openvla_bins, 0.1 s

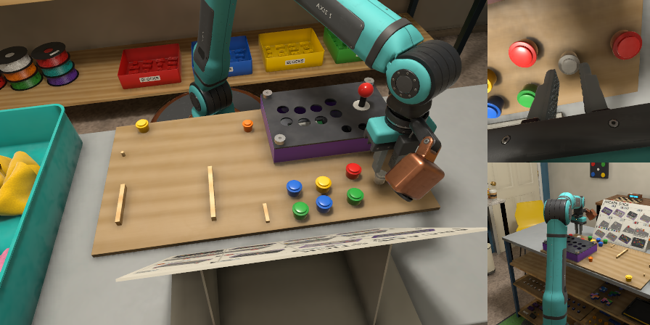R 297 5 691, 6 66 75, 99 -13 4, 25. Camera 610, -6 -66 -75

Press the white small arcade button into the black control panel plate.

128 128 128 128 128 128 58
